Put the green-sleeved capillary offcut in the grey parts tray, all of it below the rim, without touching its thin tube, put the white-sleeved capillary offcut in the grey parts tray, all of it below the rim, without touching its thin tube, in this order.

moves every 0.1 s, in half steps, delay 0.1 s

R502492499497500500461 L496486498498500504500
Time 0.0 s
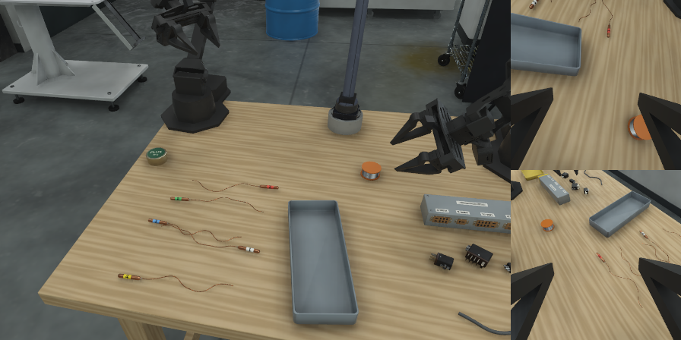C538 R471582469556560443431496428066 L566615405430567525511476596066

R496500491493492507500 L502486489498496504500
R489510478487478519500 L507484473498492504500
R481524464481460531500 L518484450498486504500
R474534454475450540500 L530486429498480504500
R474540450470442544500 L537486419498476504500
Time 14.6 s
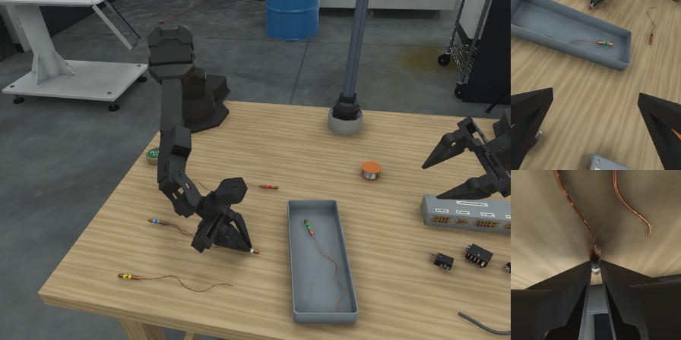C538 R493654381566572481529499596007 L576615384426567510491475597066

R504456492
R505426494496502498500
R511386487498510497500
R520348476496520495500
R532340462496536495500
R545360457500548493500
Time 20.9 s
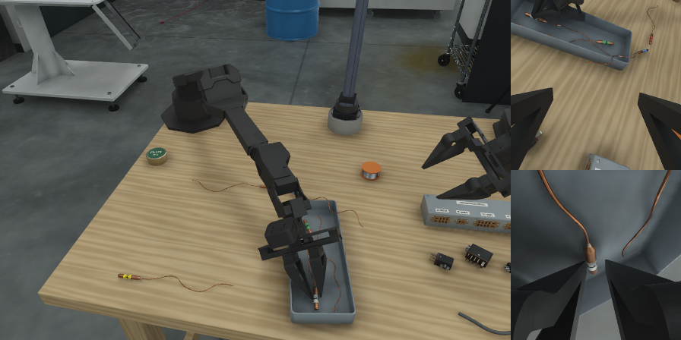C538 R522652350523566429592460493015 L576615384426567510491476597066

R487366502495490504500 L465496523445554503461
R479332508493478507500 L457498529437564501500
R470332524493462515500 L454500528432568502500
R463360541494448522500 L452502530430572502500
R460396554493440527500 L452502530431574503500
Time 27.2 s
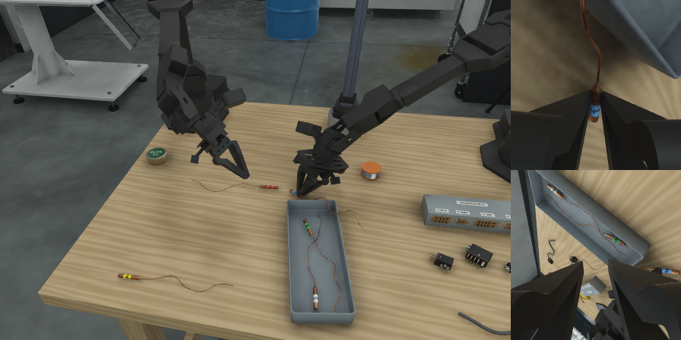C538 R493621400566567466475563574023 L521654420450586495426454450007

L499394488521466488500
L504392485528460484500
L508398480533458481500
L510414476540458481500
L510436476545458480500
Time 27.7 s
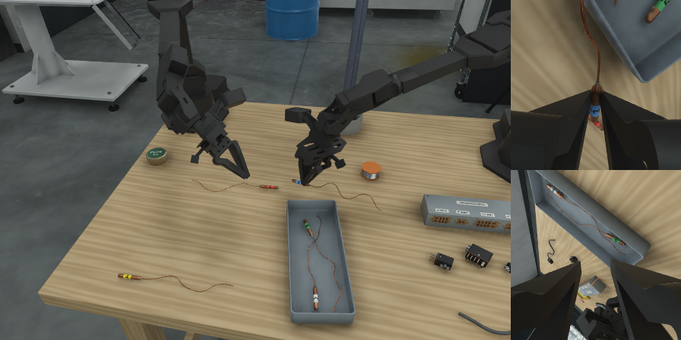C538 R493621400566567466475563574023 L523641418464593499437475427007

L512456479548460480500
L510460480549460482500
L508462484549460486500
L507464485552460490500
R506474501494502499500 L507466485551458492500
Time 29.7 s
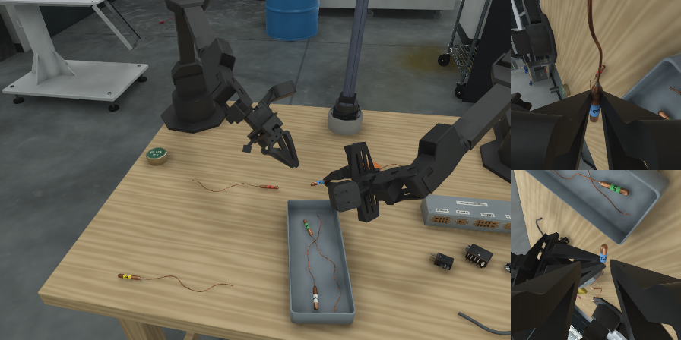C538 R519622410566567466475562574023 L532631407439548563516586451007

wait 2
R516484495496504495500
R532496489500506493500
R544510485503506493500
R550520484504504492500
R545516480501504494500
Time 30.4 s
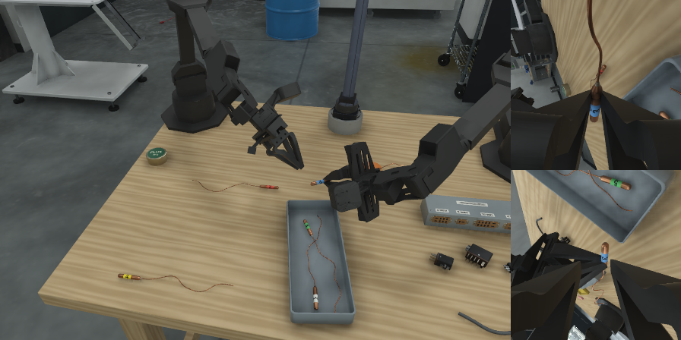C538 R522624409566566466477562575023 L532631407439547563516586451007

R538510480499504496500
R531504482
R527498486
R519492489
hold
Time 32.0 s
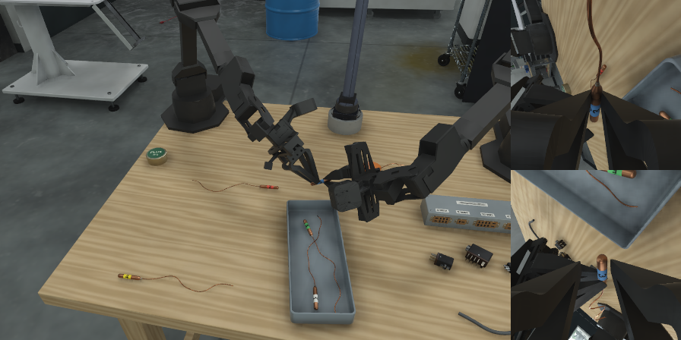C538 R529631407567566466480561577023 L532631407439547563516586451007

R501490504
hold
hold
R503476500498500497495
R502472499
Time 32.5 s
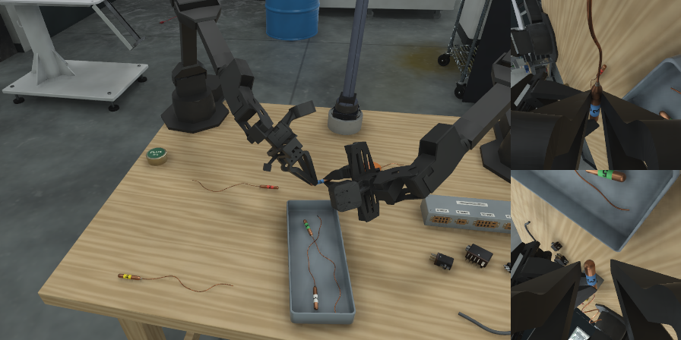C538 R529633408567566466480560577023 L532631407438547563516586451007

R502472499498500497495
hold
R502472496495500496495
hold
R503472498495500496497
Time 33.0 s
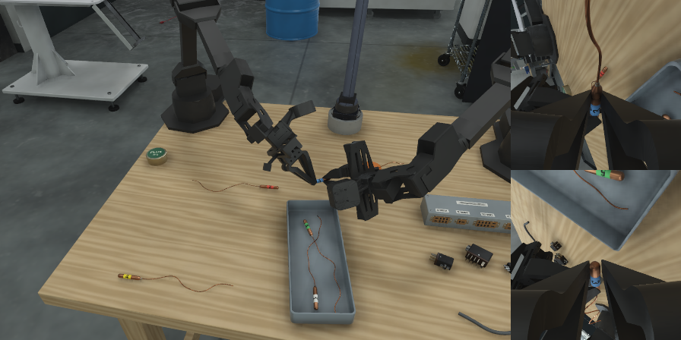C538 R529633408567567467480559578009 L532631408439547564516586451007

hold
hold
hold
R502474499
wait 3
L496456488496496508519
hold
L497456490
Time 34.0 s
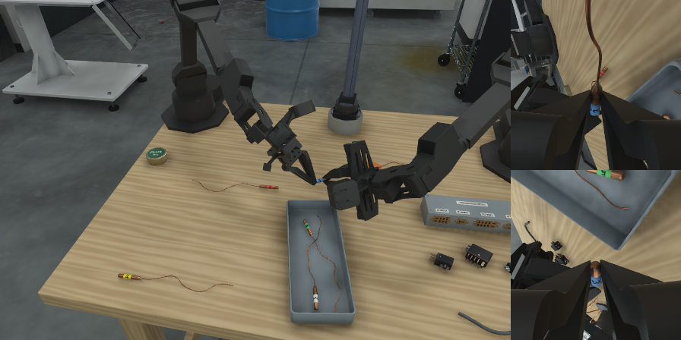C538 R529633408567566467480560578007 L532631408439547563516586451012

hold
hold
hold
L512444479
R499472498 L527428463
R488468504 L548412443
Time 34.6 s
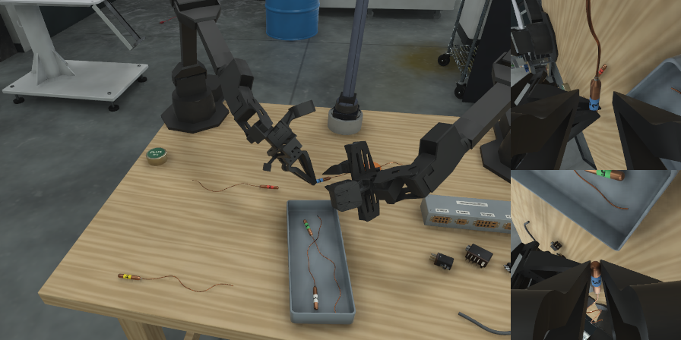C538 R529633408567566467480560578007 L532630407438547563516586451026

R471464508 L563404430
R448456513498504497500 L564406429496500508500
R423452514502508499500 L562410433
R397458508508514501500 L550416444
R376468503515520504500 L540418456
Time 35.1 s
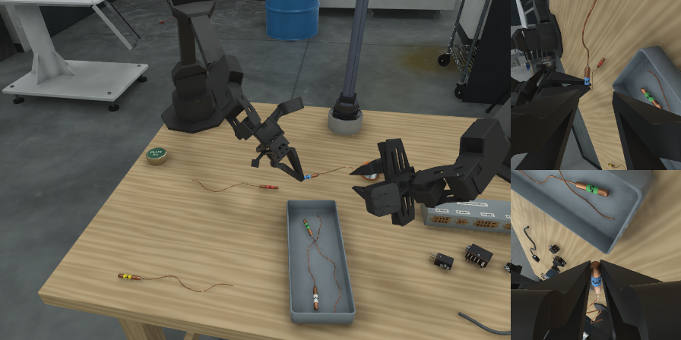C538 R521632411566568467480557580007 L544620394438547563517586453026

R362476497522524504500 L526428474
R355482491525528504500
R355486487526528506500 L505450496
R355488484526528506497
R357486483527526503500
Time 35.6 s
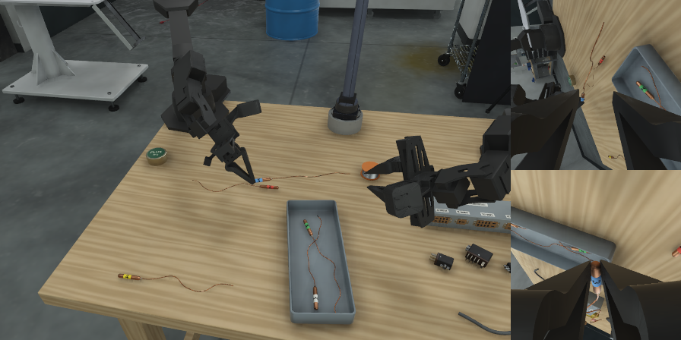C538 R493634410557577471494539592007 L548616390438546563516587453026

R356484479526526501500 L499456498
R357492480527526500500
R359502479530526500500
R359508479530526500500
R361512479529526499500
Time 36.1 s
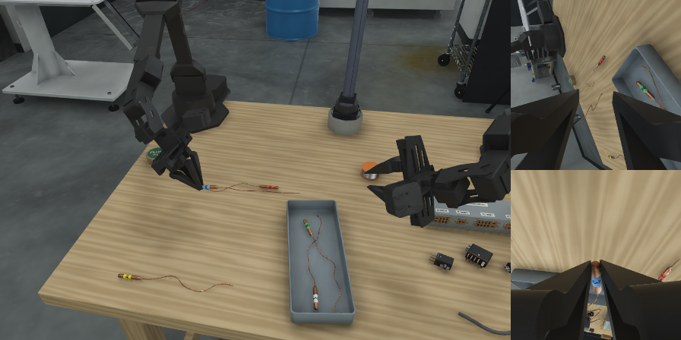C538 R465635408552583479512517598007 L548616390438546563516586453026

R368524482525522497500
R385538485520518498500
R411552486513512498500
R436560487507508500500
R459558488
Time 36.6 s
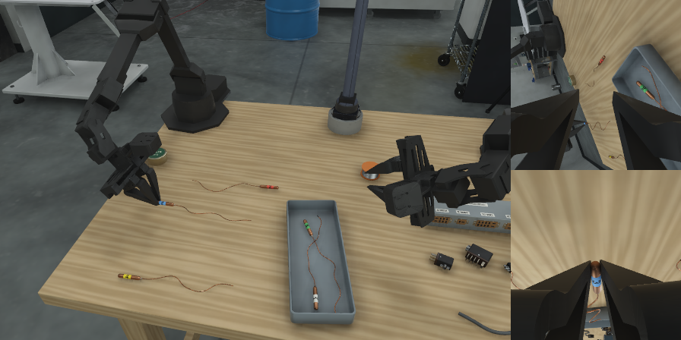C538 R441644406550585487526500597007 L548616390438546563516586452026

R473550487
R482534486
R488522487
hold
hold
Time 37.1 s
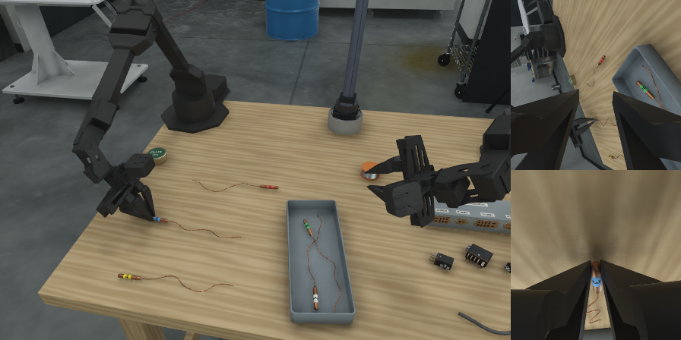C538 R437655405550586488526498596007 L548616390438546563516586452026

hold
hold
R496490491496502501514
R496486491
hold
R497484492
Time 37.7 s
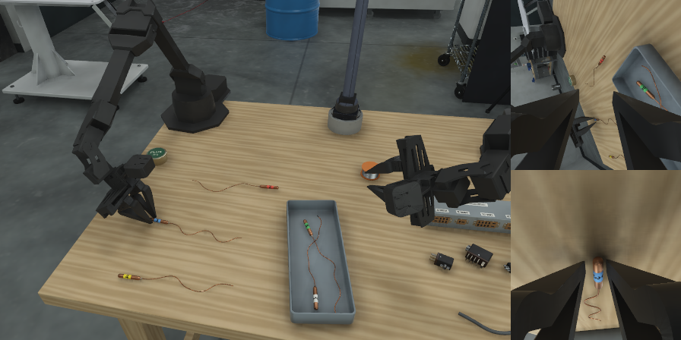C538 R437655405550586488527498596020 L548616390438546563516586452026

R497472492
R497454492
R497424492
R497392492
R498360497
R498348511
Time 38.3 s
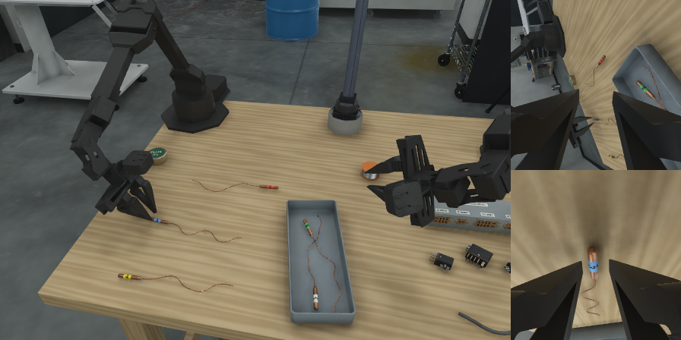C538 R438650406551585489527496596021 L548616390438546563516586452026

R502358540
R504376566
R505404585
R505428588
R505442578496500501500
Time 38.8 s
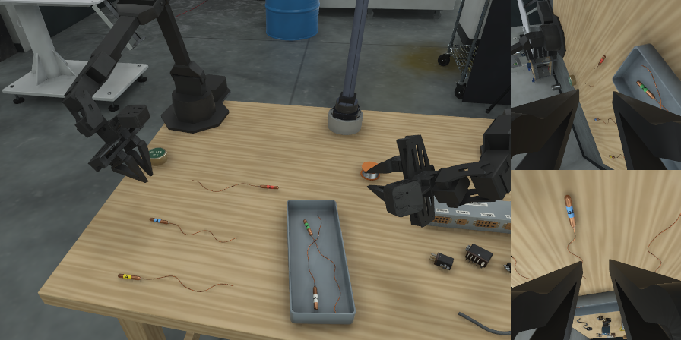C538 R439629415550585488527498596021 L548616390438546563516586452026

R504452566
R503462545
hold
hold
hold
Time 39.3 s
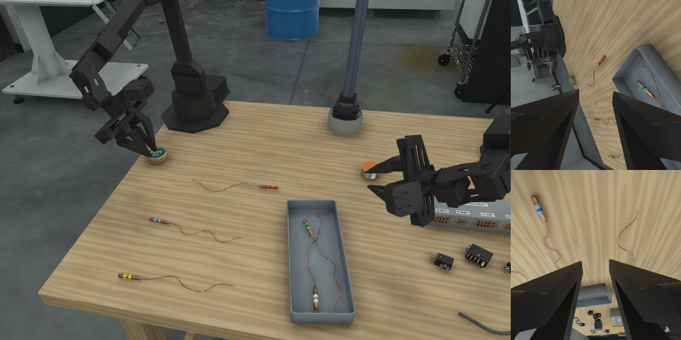C538 R439623427551585488527498596021 L548616390438546563516586452026

R500480503
hold
hold
hold
hold
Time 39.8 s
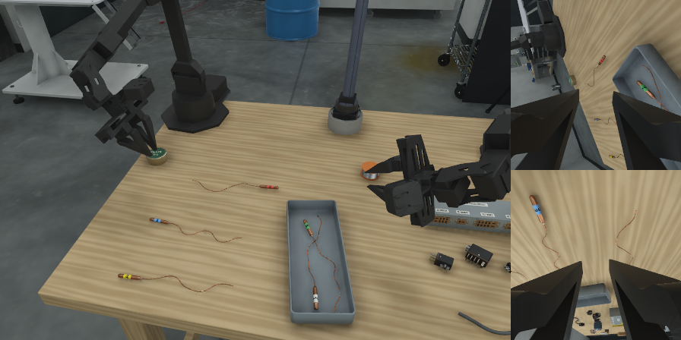C538 R439623427551585488527498596021 L548616390438546563516586452026

hold
hold
hold
hold
hold
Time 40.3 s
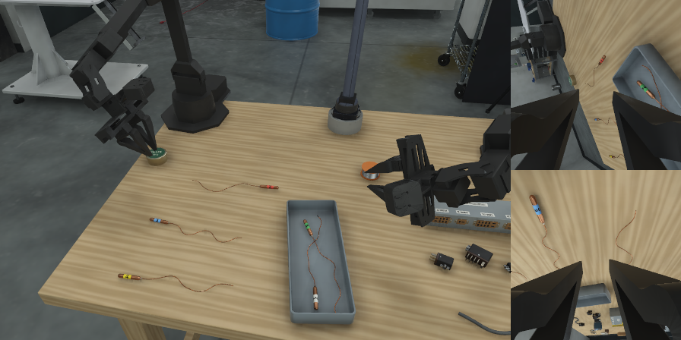C538 R439623427551585488527498596021 L548616390438546563516586452026

done
